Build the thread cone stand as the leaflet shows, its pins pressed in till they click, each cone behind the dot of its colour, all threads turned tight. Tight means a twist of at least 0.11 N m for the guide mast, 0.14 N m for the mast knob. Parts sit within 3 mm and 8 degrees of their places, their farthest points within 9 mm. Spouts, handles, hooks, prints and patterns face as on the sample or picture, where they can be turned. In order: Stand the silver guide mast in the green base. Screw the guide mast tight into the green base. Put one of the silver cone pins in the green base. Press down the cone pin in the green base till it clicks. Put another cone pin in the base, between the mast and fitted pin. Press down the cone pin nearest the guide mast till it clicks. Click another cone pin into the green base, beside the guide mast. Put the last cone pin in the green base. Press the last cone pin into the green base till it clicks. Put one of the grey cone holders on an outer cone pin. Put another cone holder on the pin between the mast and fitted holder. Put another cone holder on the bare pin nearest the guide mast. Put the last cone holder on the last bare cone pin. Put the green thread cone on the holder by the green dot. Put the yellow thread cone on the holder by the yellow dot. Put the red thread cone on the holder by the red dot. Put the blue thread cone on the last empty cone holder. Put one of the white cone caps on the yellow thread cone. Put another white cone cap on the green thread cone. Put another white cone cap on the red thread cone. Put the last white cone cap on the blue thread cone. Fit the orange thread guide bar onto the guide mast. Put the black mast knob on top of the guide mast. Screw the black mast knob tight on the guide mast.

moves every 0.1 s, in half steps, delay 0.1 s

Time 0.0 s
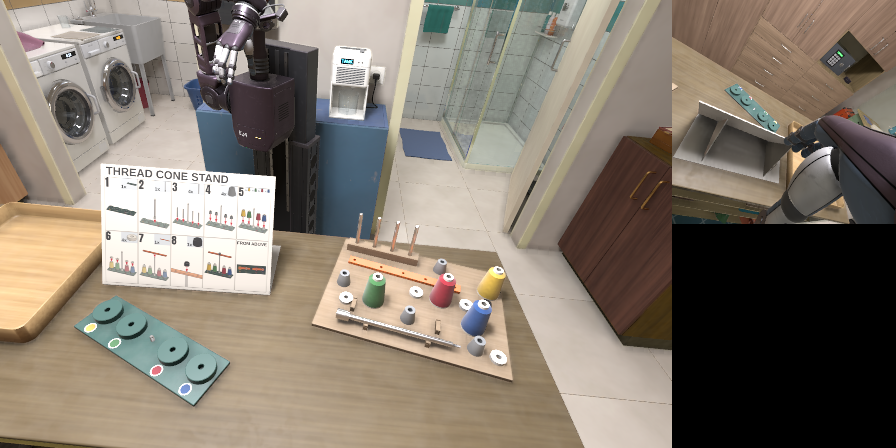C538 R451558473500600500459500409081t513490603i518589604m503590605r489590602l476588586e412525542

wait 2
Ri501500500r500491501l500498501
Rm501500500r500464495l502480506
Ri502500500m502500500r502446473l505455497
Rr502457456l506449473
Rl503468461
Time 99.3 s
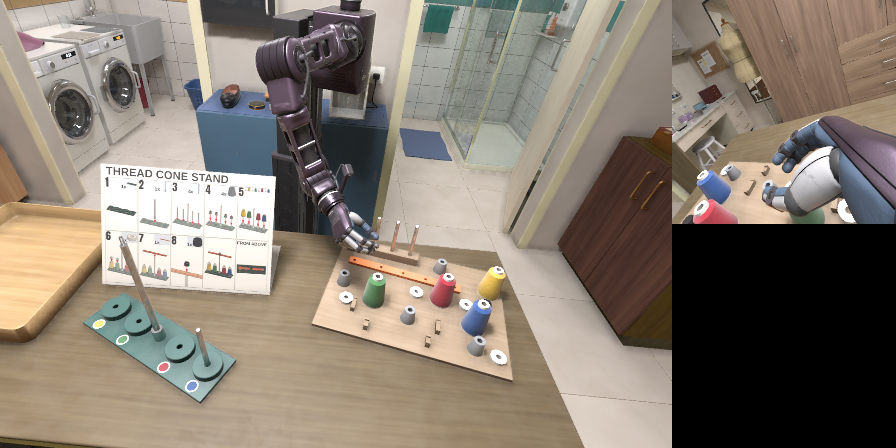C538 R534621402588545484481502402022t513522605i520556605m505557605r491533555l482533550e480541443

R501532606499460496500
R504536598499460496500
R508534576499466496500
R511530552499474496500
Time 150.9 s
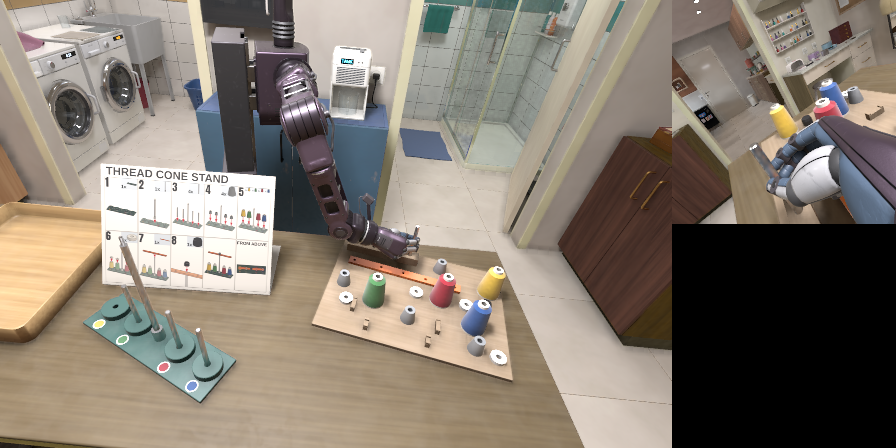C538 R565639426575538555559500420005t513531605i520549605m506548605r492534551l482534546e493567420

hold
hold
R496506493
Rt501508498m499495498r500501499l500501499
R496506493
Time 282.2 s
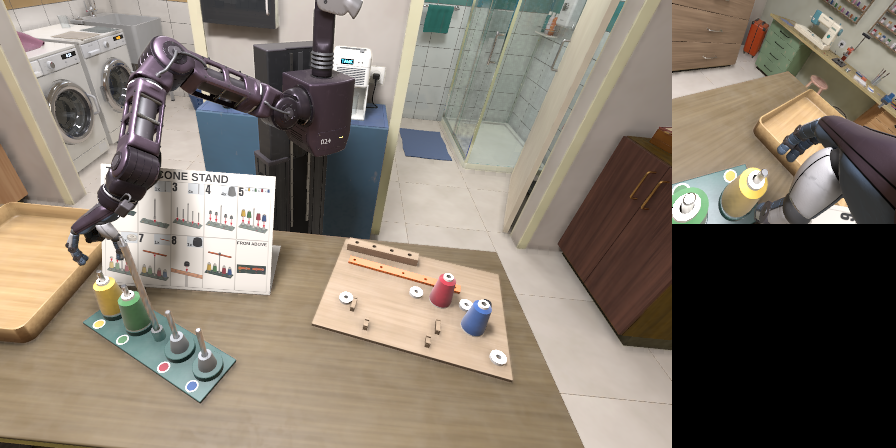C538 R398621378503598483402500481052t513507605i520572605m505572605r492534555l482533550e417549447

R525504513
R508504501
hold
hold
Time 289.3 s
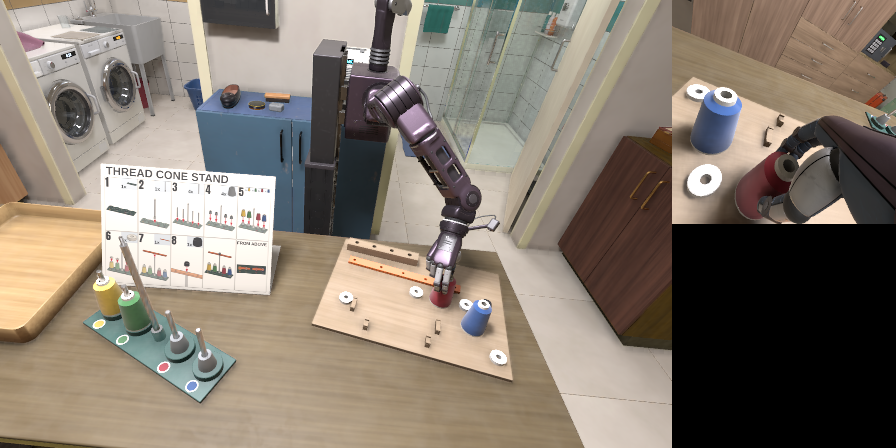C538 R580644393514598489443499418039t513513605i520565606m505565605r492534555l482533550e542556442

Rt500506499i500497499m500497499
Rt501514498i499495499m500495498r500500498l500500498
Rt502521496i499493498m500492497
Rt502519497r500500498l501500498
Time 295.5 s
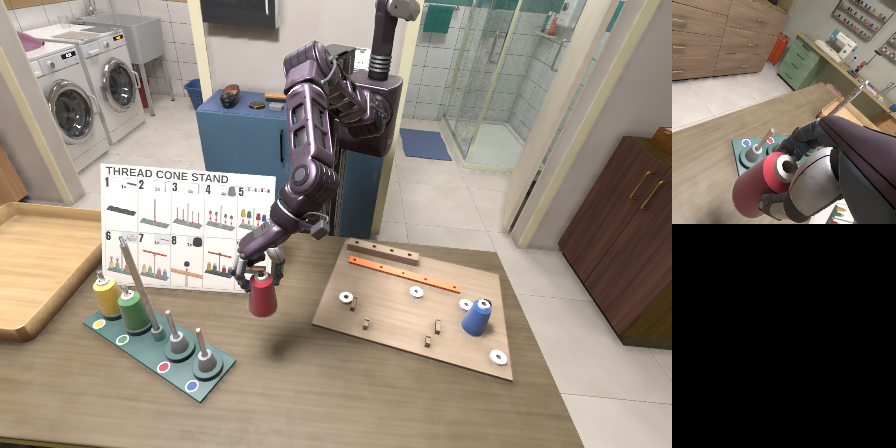C538 R479612357504599484404499473035t513515605i520563605m505562605r491536547l482535543e493544427

B473491503
B461487505
B456486505
B460488504
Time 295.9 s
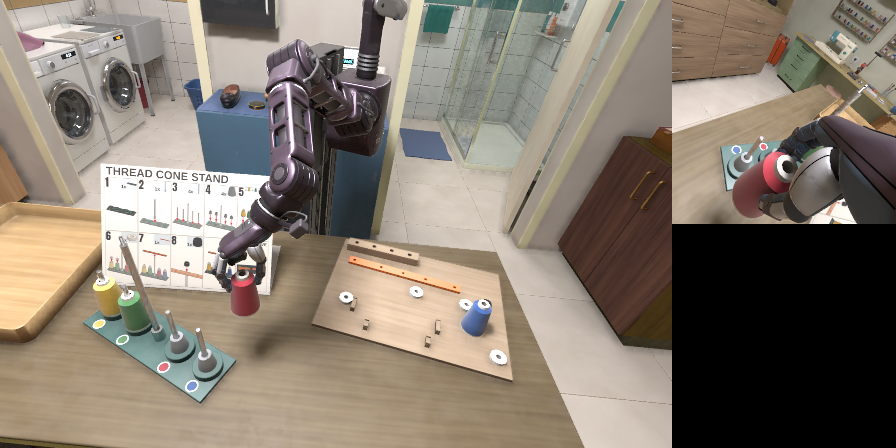C538 R469612357503599484404499472035t513515605i520563605m505562605r491536547l482535543e483545427

B472492503
hold
hold
hold
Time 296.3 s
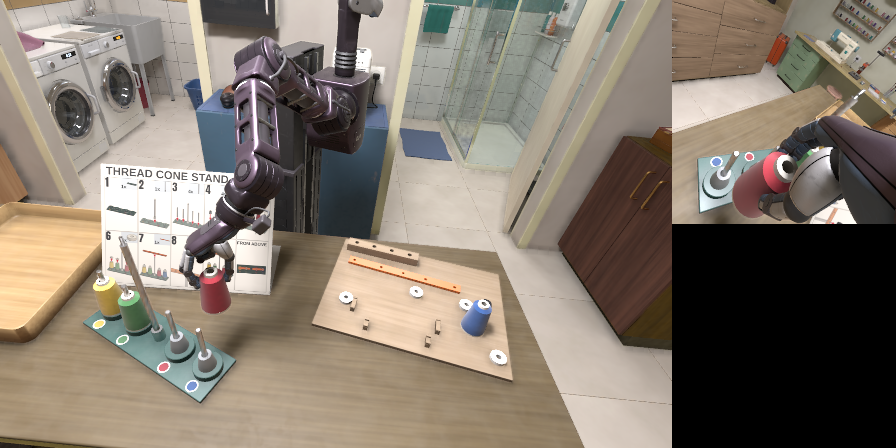C538 R458612358504599484404500472035t513515605i520563605m505562605r491536547l482535543e471544427

hold
hold
hold
hold
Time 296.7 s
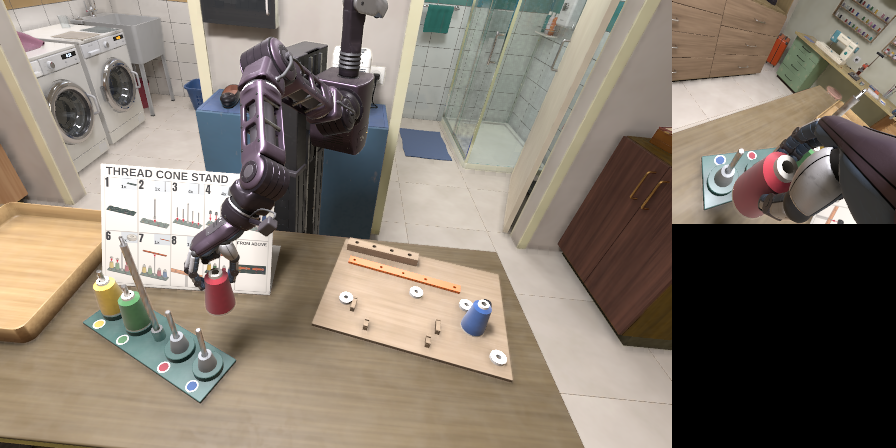C538 R459612357504599484404499472035t513515605i520563605m505562605r491536547l482535543e472545427

hold
hold
hold
R496500493
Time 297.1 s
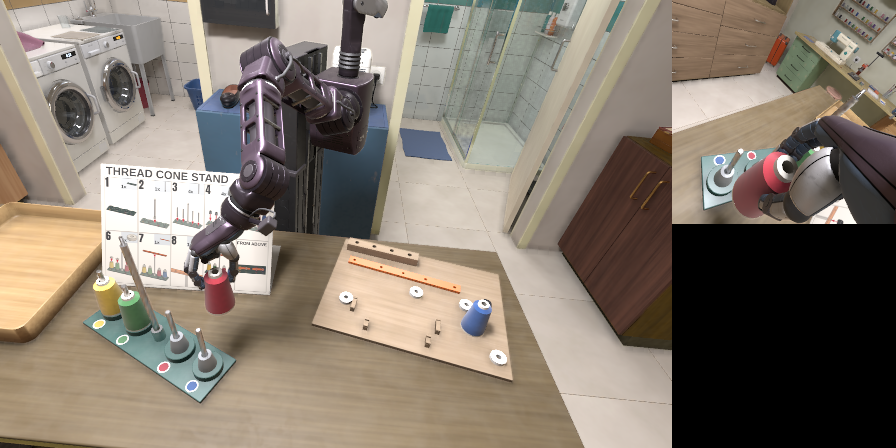C538 R460612357504599484404499472035t513515605i520563605m505562605r491536547l482535543e472545427

R489490491500502500500
R475478487500506500500
R453474480503508500500
R431480473503510500500
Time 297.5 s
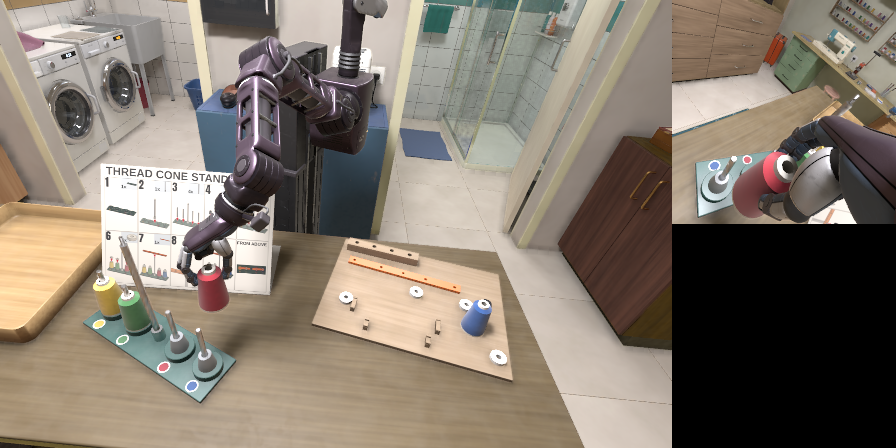C538 R456609357503599484403499474035t513515605i520563605m505562605r491536547l482535543e471544428

R420494470503510500500
R420506470501508501500
R436516473
R455520479500504500500
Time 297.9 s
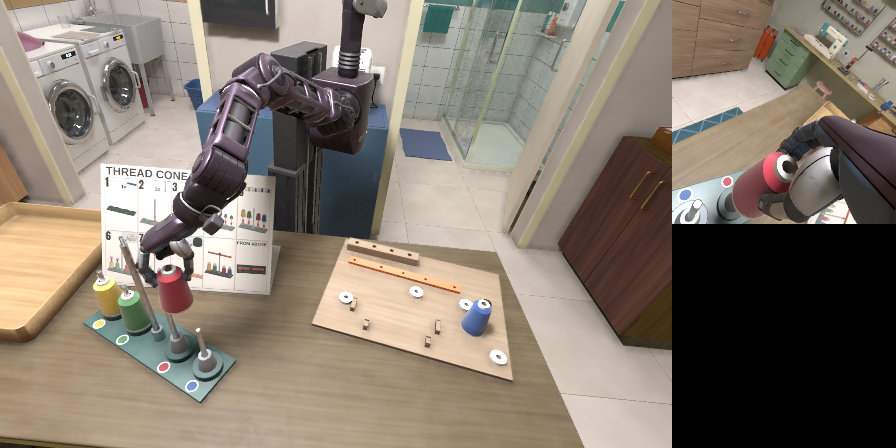C538 R441608353502599486402499480035t513515605i520563605m505562605r491536547l482535543e468551425

R475516484
hold
R495502488
hold
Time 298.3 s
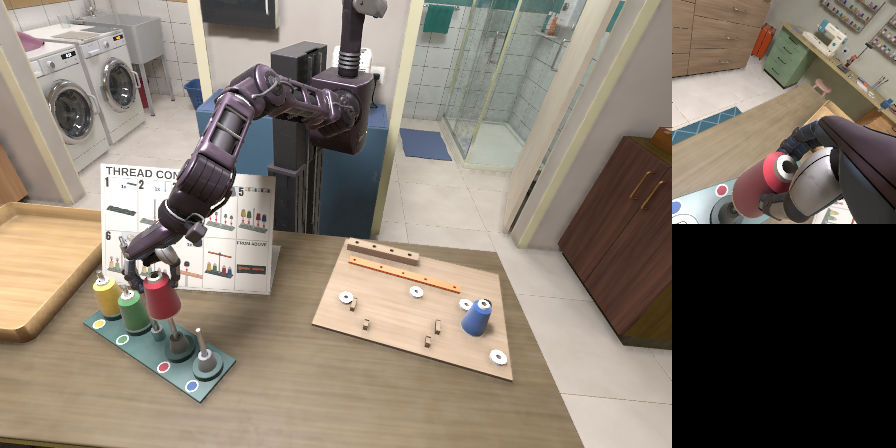C538 R437610352503599486402500481035t513515605i520563605m505562605r491536547l482535543e467556423

hold
R495532491501500499500
R495564491502500496500
R495584491
R494588490
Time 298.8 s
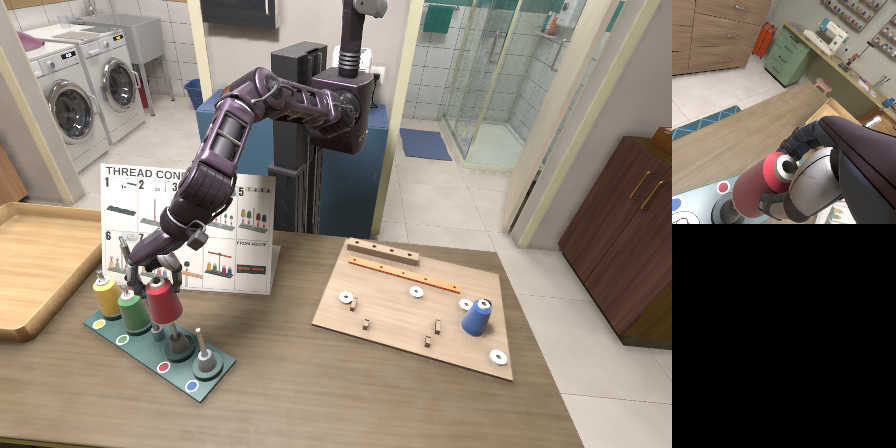C538 R437616352504599486402501481035t513515605i520563605m505562605r491536547l482535543e467558423

R494588490
R492586491
R492574491t500519496i499491499m500491497
R492560491
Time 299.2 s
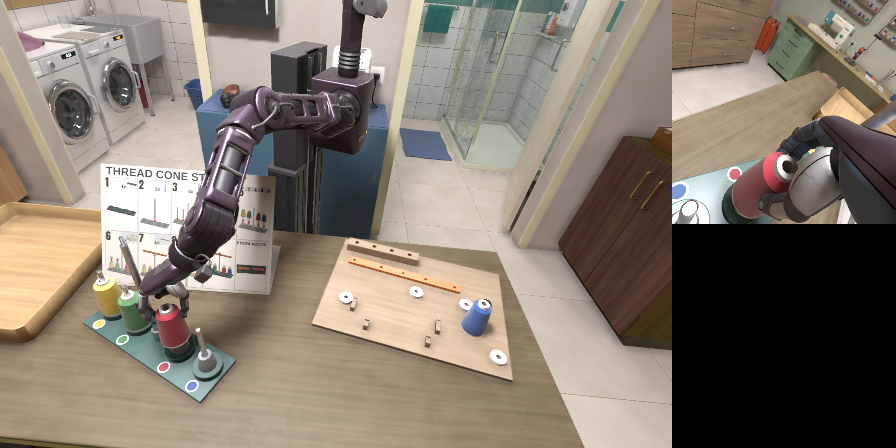C538 R437633352504599486402502480035t513515605i520563605m505562605r491536547l482535543e467566419

R492536491
hold
hold
hold
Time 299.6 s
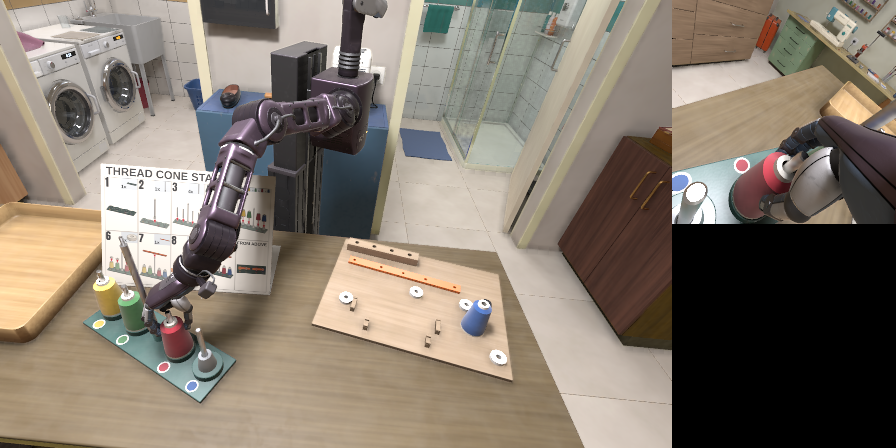C538 R437640352504599486402502480035t512515605i520562606m506562605r491536547l482535543e468570417

R492506491
Rt501510498i499495499m500495498
Rt501500500i500500501m500499500
Rt500498500i500502500m500502500
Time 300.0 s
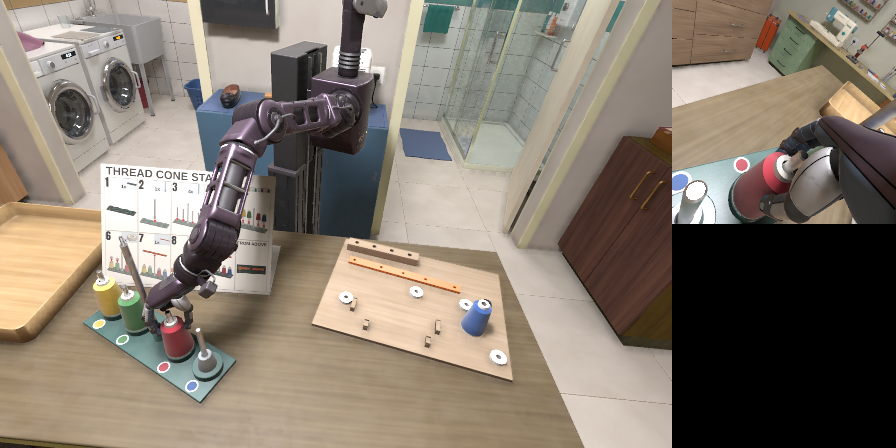C538 R437640352504599486402501480036t512514605i520563606m506562605r491536547l482535543e468570417

Rt500496500i500504500m500504500
Rt500493500i500509499m500509500r500500501l500500501
Rr500497503l501498502
Rt500497500i500504500r500499505l500498504
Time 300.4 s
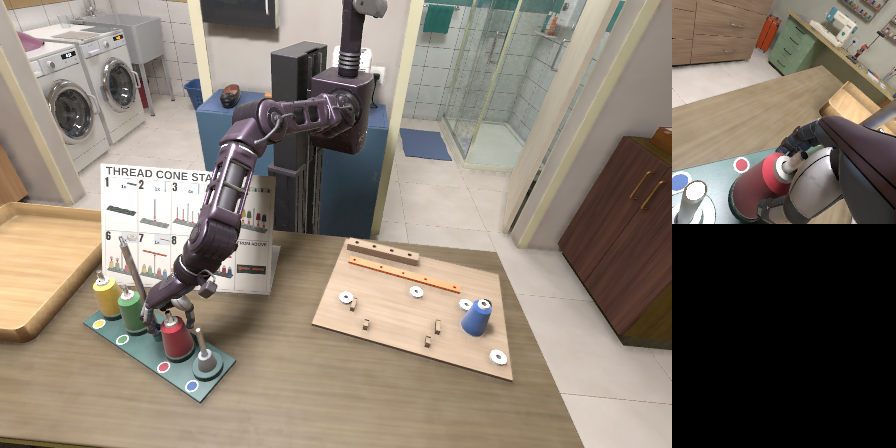C538 R437640352504599486402501480048t512508605i521569606m506569606r491535548l482535543e468570417

Rm500501500r500499503l500499503
R492496491t500501500r500500502l500500502
R492478491i499499500r500500502l500500503
R492464491l500500502
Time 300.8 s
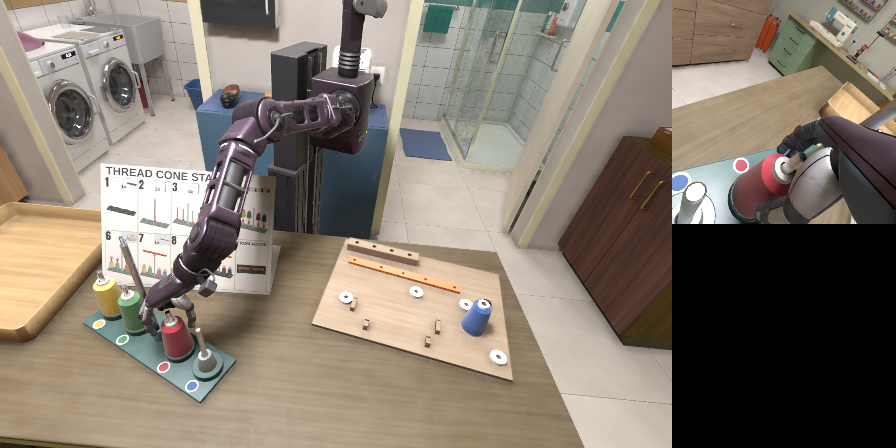C538 R437639352504599486402502480052t512507605i520572606m506571606r492534552l482533547e468569418

R491456490r500500502
R494464490r500500502l500500501
R494482490
hold
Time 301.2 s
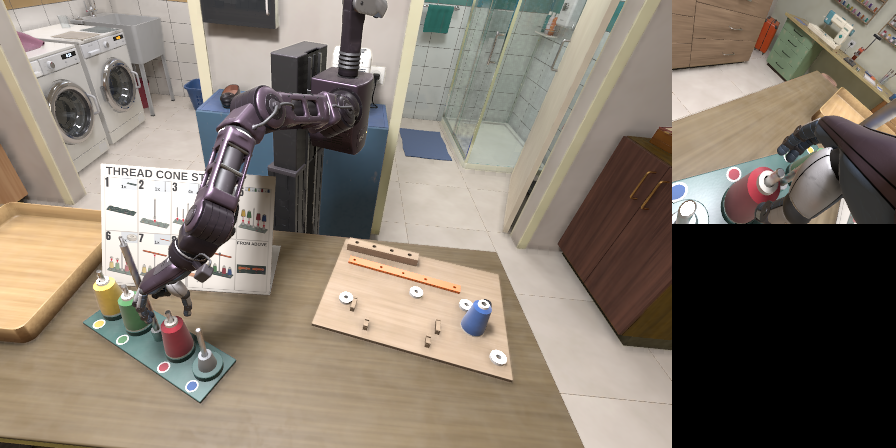C538 R437630352504599486402501481051t512507605i520571606m506571606r492534554l482533549e467565420

Rr500500501l501500501
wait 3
R492506488
R491508487
R491508487
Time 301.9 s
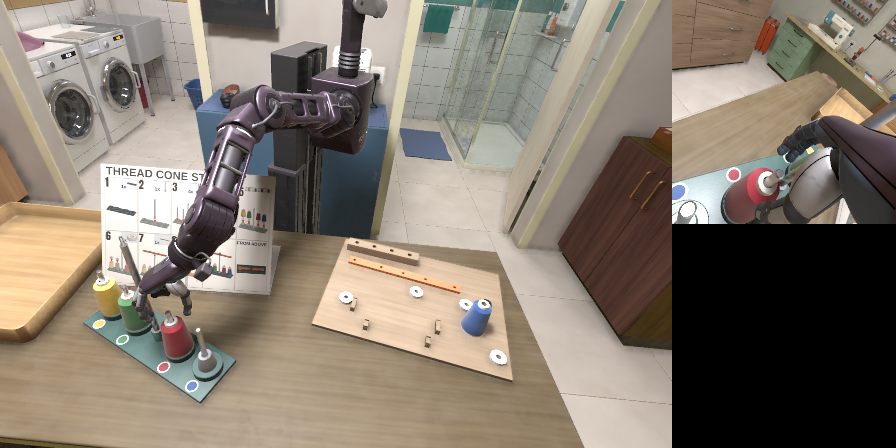C538 R437630352504599486402501480051t512507605i520571606m506571606r492534556l482533550e467564420

hold
hold
R510480491500494500500t500499500i500501500m500501500e484436536
R532454493503484500500
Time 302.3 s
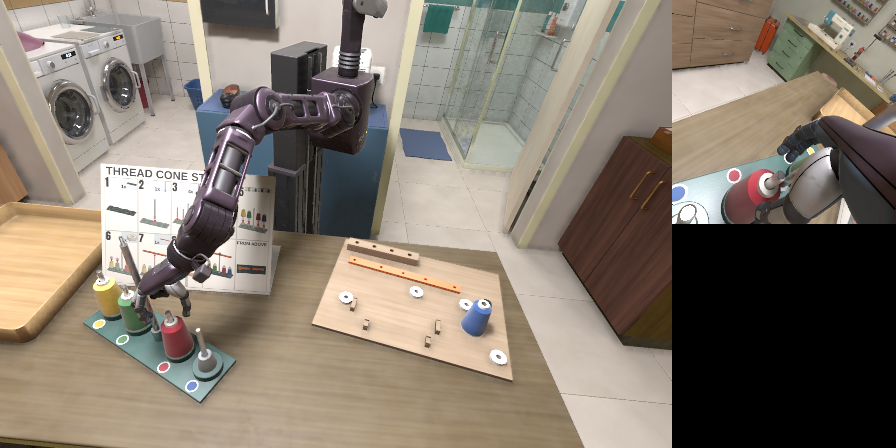C538 R437630352504599486402501480051t512507605i520571606m506571606r492534556l482533550e467565419

R558440499503476500500
R583444504503474500500
R600452505500474500500
R606460505500474500500
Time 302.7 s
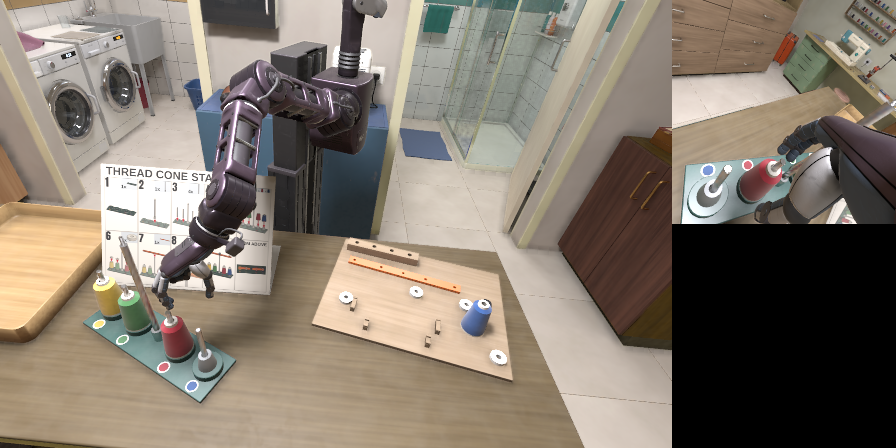C538 R451618353506599488406501465053t512507605i520572606m506572606r492534556l482533550e467554424

R610466507503472500500
R611470508503472500500
R611474508501474499500
R614476508501474499500
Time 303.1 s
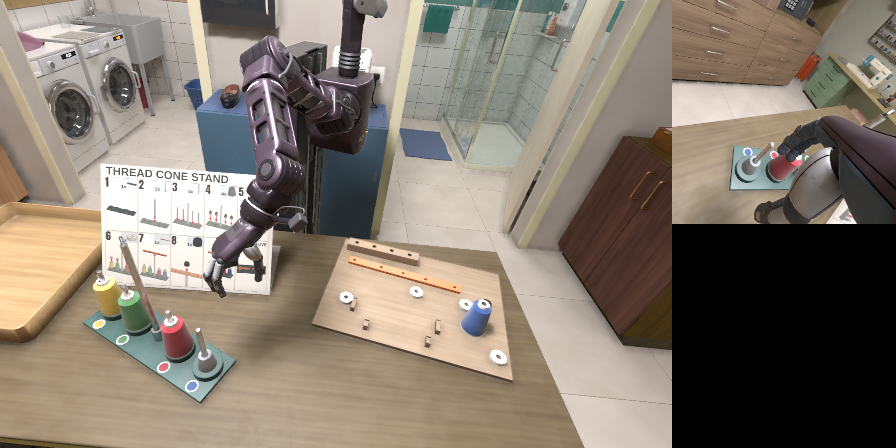C538 R473611356507599490415500447053t512507605i520572606m506572606r492534556l482533550e472544427

R613480507501474499500
R614482508501474499500
R614484508501474499500
R614486508501474499500
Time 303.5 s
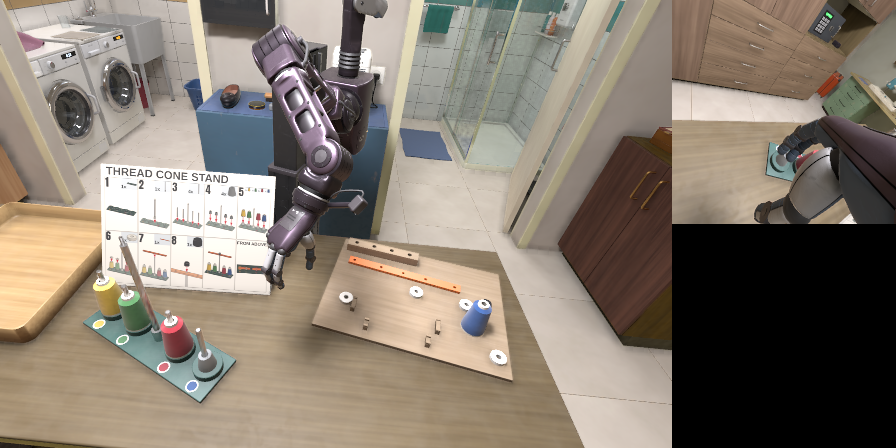C538 R497606359508599492426501433053t512507605i520572606m506572606r492534556l482533550e478539428

R616488507501474499500
R617490509501474499500
R617492509501472499500
R616496510500472500500
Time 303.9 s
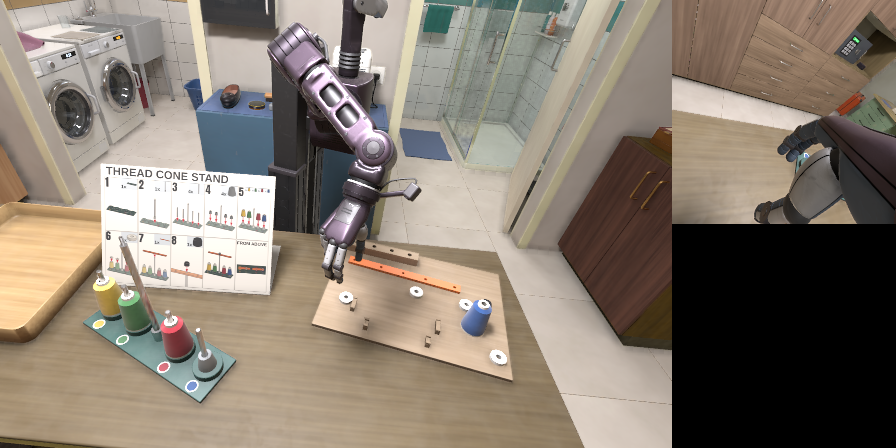C538 R520603362509599494440501420053t512507605i520572606m506572606r492534556l482533550e485538426

R616498510500472500500
R618500510501472499500
R618502510501470499500
R618506510500470497500
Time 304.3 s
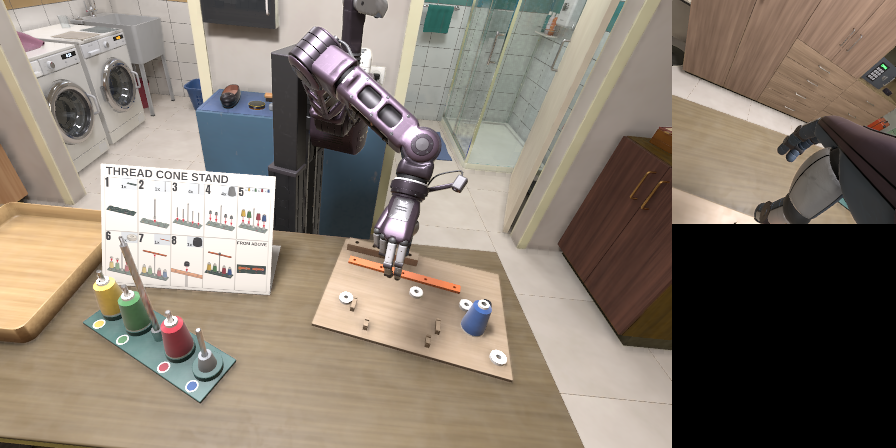C538 R544602365509599496457501410053t512507605i520572606m506572606r492534556l482533550e496538422

R617510511500470497500
R617514511500468497500e568494504
R615520513500466497500e564504500
R614526511500466497500
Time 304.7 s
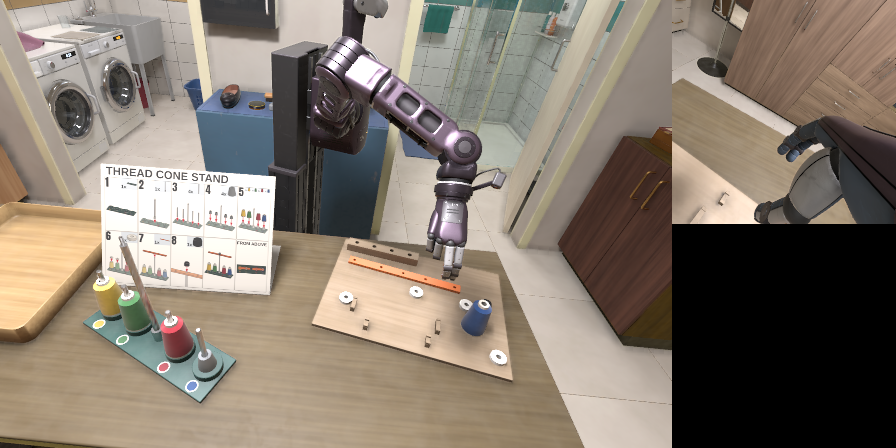C538 R567604368510599498477500403053t512507605i520572606m506572606r492534556l482533550e509541420

R611534511500464497500
R607544512500462497500
R593556511500462494500
R575568509500462494500
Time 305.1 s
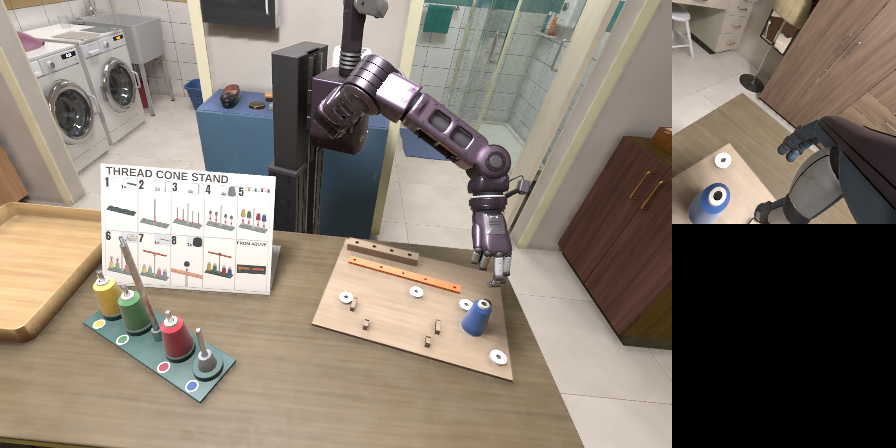C538 R589612372511599501503501400053t512507605i520572606m506572606r492534556l482533550e522547417

R545580506502462493500
R520586501502466493500
R495578497502472493500
R483564493500480494500
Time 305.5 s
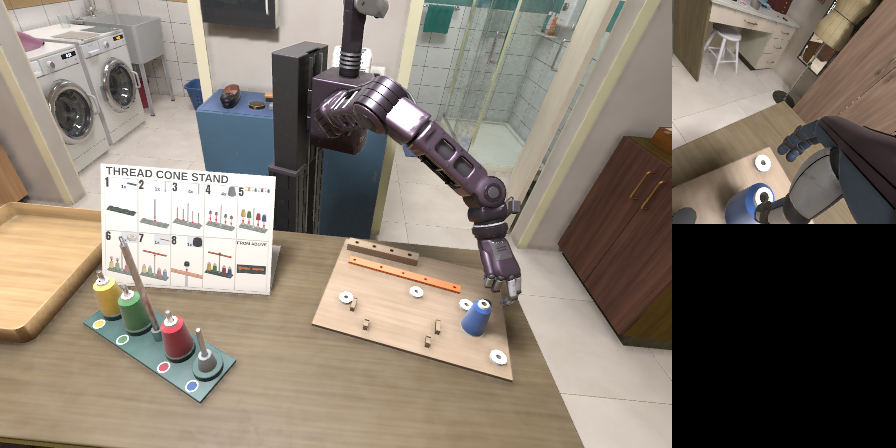C538 R597628374514599504527501404053t512507605i520572606m506572606r492534556l482533550e528555414

R486536493502488496500
R495514494
hold
hold
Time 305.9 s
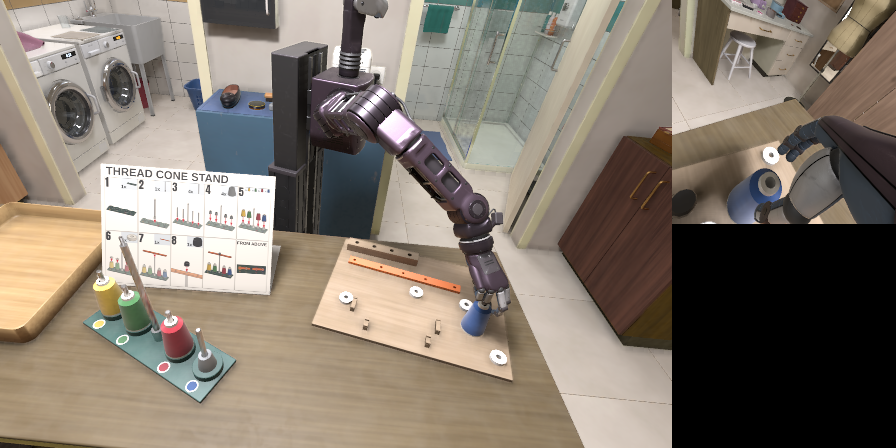C538 R595634374516599506534500406053t512507605i520572606m506572606r492534556l482533550e525558412

hold
R503526495
R503546495
R503556495
R503548495
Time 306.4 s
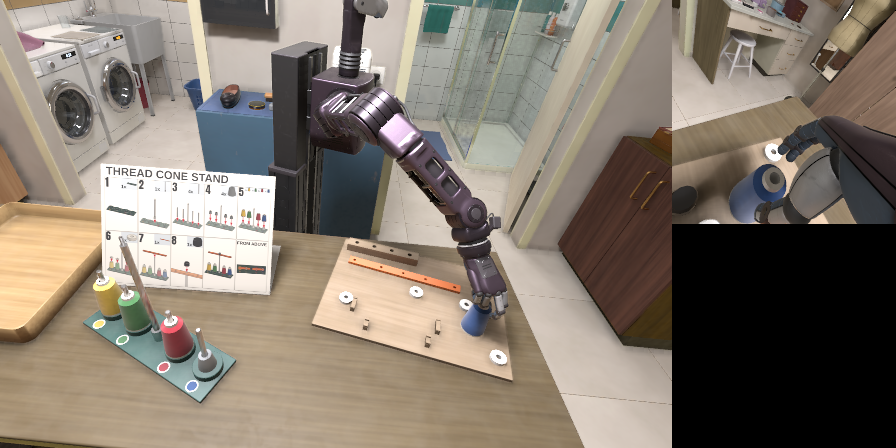C538 R595638374516599506534500406053t512507605i520572606m506572606r492534556l482533550e526560412

R503532495
hold
hold
R502502496t500504500i500496500m500495500
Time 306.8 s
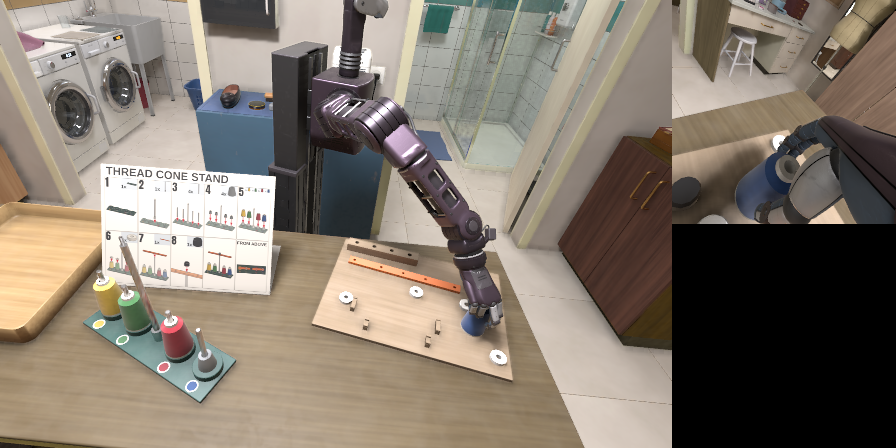C538 R595644374516599506534500406053t512507605i520572606m506572606r492534556l482533550e529564411

hold
Rt500504500m500495500
Rt500504500i500495500m500495500
Rt500504500i500495500m500494500
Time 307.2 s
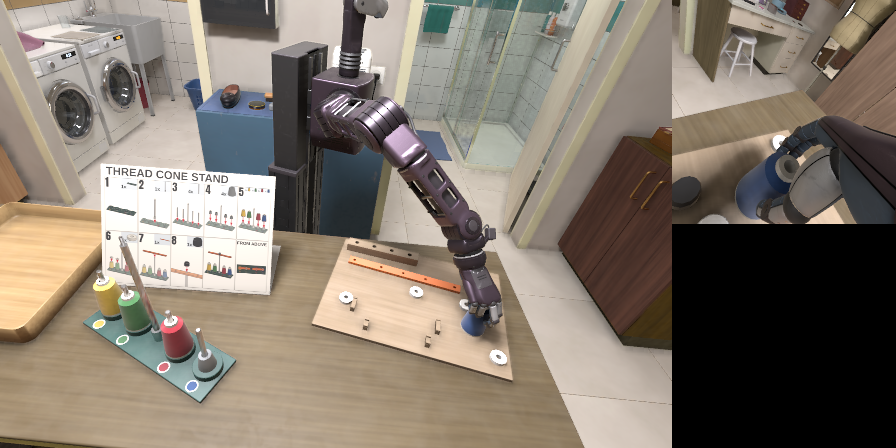C538 R595644374516599506534500406045t512510605i520568606m506567606r492534556l482533550e529563411

Rt500504500i500495500m500494500
Rt500499500i500494500m500499500
Ri500494500
Rt500504499i500498499m499497499
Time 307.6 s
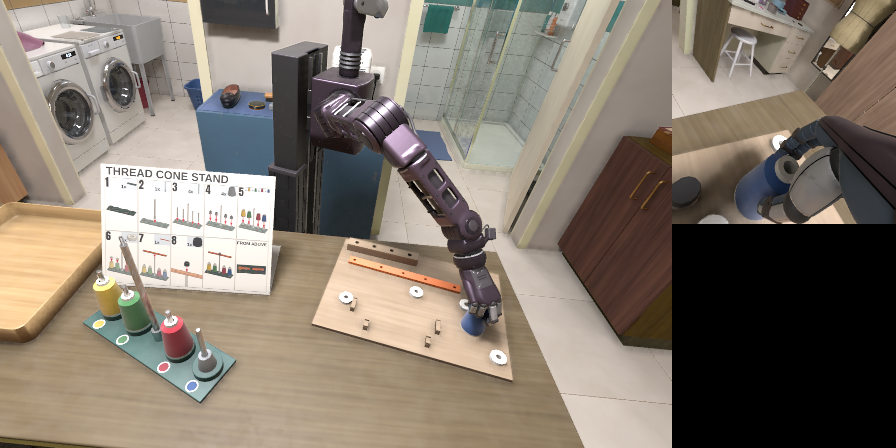C538 R595644374516599506534500406039t512512605i520563606m506563606r492534556l482533550e529563411

Rt501513498i500497499m499494498r500500498l500500499
R503502495t501514498m500494498l500500498
R503490495t501513498i499495499m500494498r500500497
R503476495t501513498i499494499m500493498l501500498
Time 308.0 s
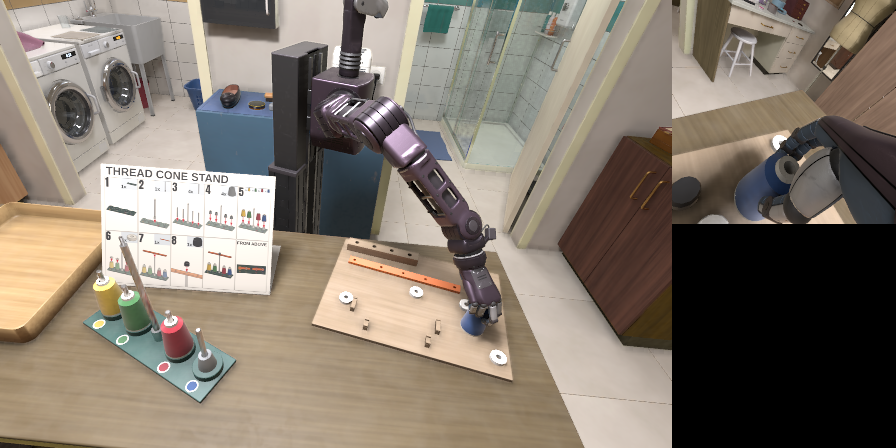C538 R595644374516599506534500406037t513513604i520562605m505562605r492534554l482533549e529563411

R502466496r500500498l501500498
R502466496r500500498
R500478494t501515498i499493499m500492498r500500498l500500498
Rt501517497i499492498r500500498l500500498
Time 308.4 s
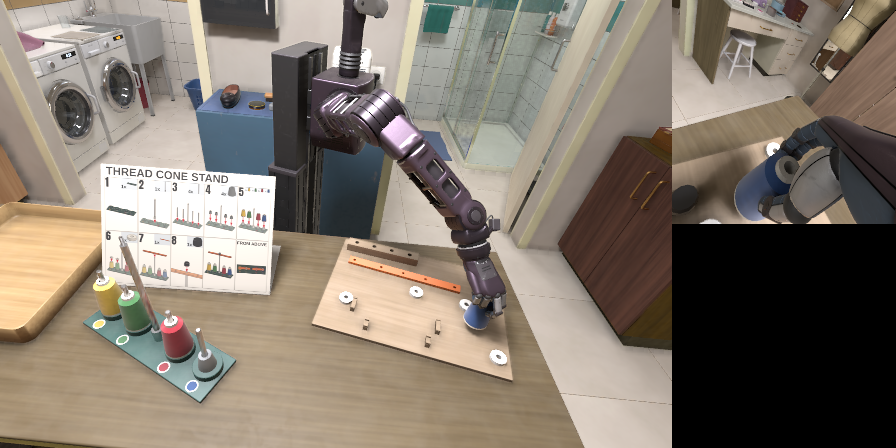C538 R595637374516599506534500406036t513513604i520562605m505562605r492534551l483533546e527560412

Rt501519496m500491497r500500498
Ri499492498r500500498l500500498
Rt501518497r500501498
R493498493500504500500l500501499
R475490484500508500500
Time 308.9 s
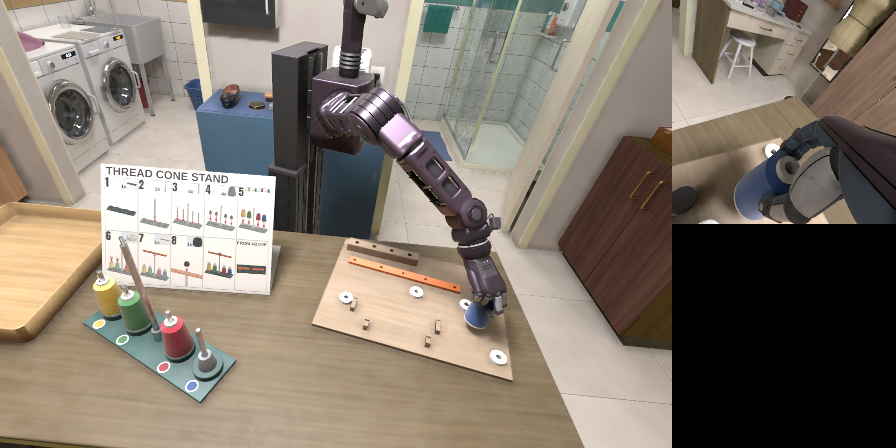C538 R595637374516599506534500406036t513513604i520562605m505562605r492534549l482533544e526560412

R451480474500512500500
R426474464503516500500r500501499l500501499
R410472459503518500500
R402472459501518501500
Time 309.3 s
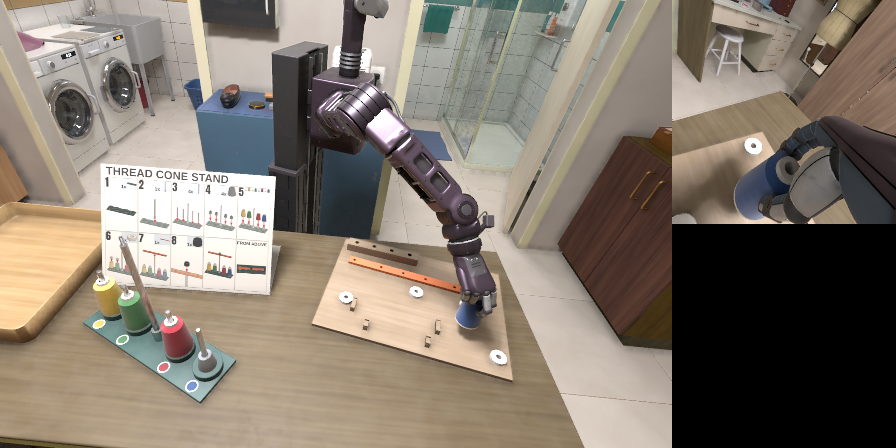C538 R585633370516599504526500404036t513513604i520562605m505562605r492535548l482534543e517557411

R400474460501516501500
R398476460501516501500
R398476460501516501500
R397476463501516501500
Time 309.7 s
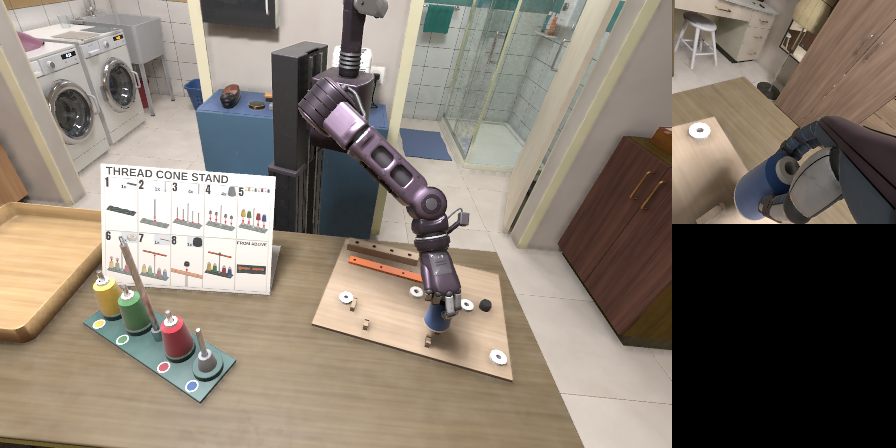C538 R564627363517599503515500401036t513513604i520562605m505562605r492535547l482535543e500556411

R396476461501516501500
R395476462500516503500
R392476462500516503500
R390476464501516501500
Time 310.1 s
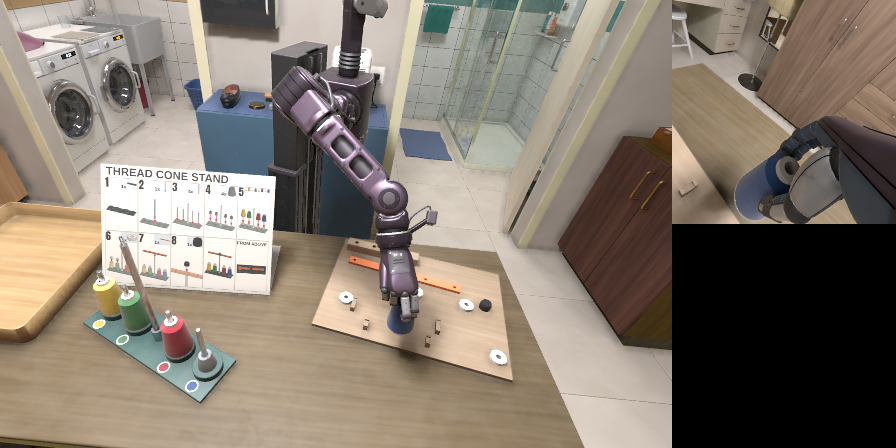C538 R543622357517599501504501400036t513513604i520562605m505562605r492535547l482535543e487553415

R392478465500516500500
R390478466500516500500
R390478466501516501500
R390480469501516501500
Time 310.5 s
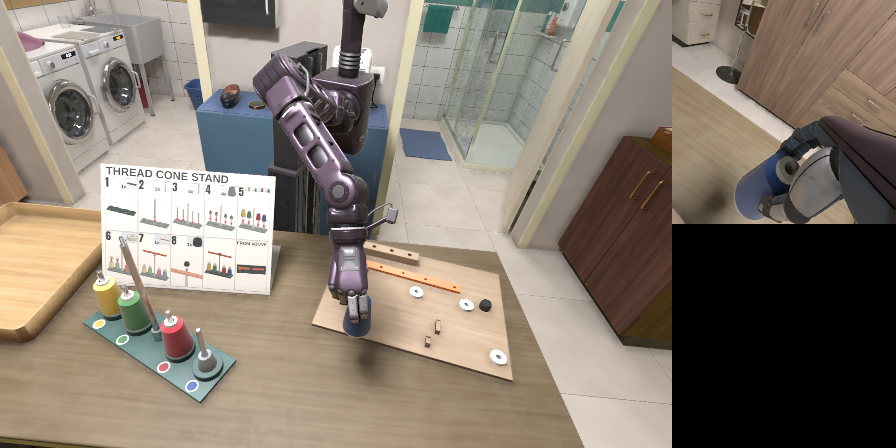C538 R520617351517599499493500400036t513513604i520562605m505562605r492535547l482535543e478550420

R388482471500514503500
R388484471500514503500
R387484472501516501500
R385486473500516500500
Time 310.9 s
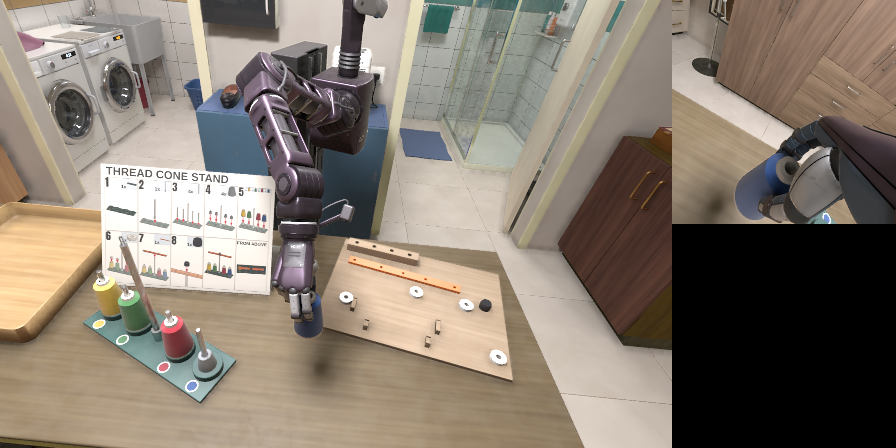C538 R498614347516599498483501402036t513513604i520562605m505562605r492535547l482535543e469551424

R385488476500516500500
R384490477501516501500
R385492479501516501500
R388494482500516503500
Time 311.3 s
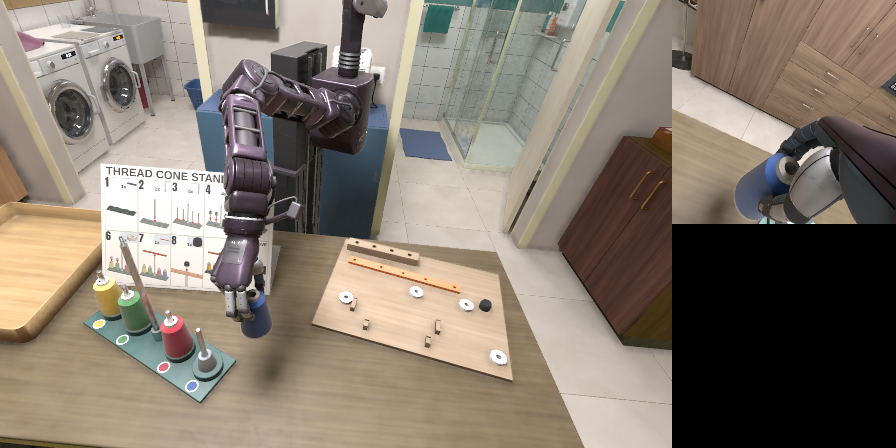C538 R475611344516599497472501404036t513513604i520562605m505562605r492535547l482535543e462556427

R400498484500516503500
R421502487501514501500
R448506487501510501500
R474504488
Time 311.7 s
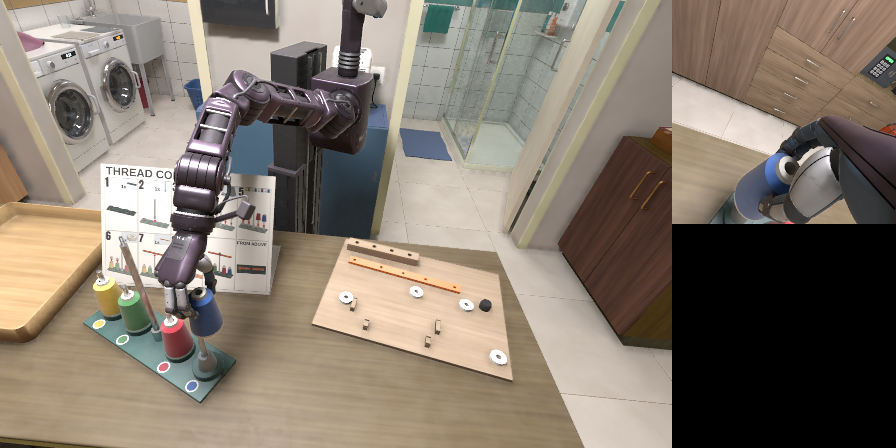C538 R456610343515599495462501407036t513513604i520561605m505562605r492535547l482535543e458561428

hold
hold
hold
R494502490500502500500
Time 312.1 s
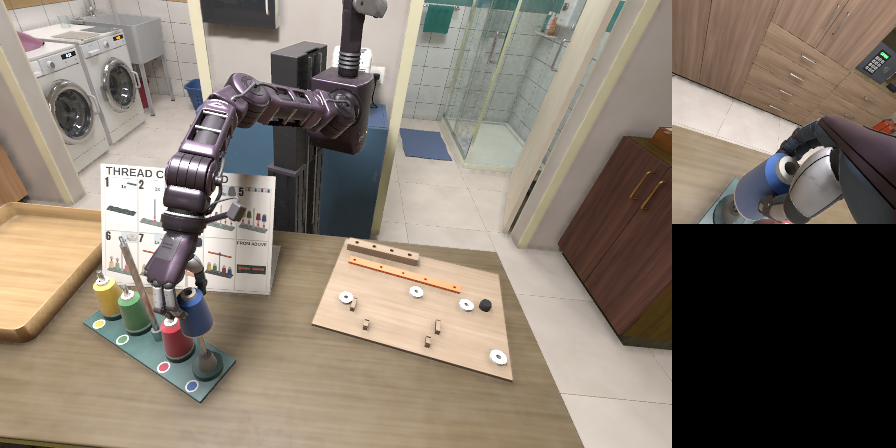C538 R453610343514599495460501408036t513513604i520561605m505562605r492535547l482535543e458562427

hold
R495520488
R495550488
R494576490
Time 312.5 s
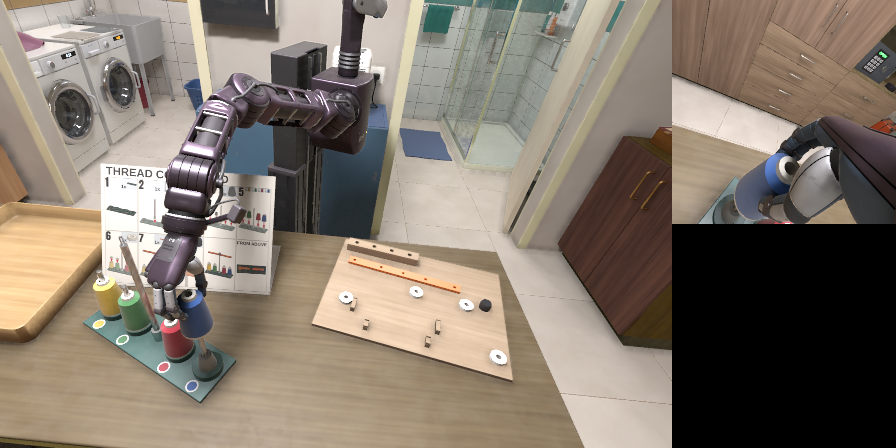C538 R453612343514599495460501409036t513513604i520561605m505562605r492535547l482535543e458562427

R492586488
R491590490
R491592490
R489584491
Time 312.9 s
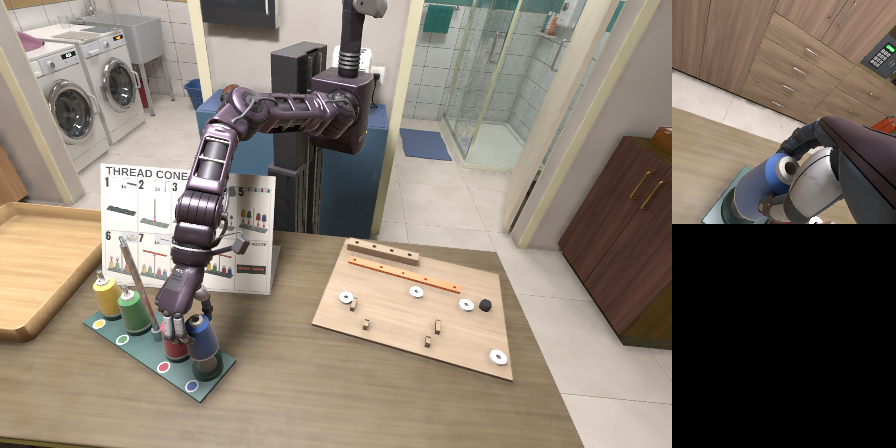C538 R453629342515599495460501408036t513513604i520561605m505562605r492535547l482535543e458568425

R488570489
R488550489
hold
R488512489t500513498i500495499m500493498r499501500
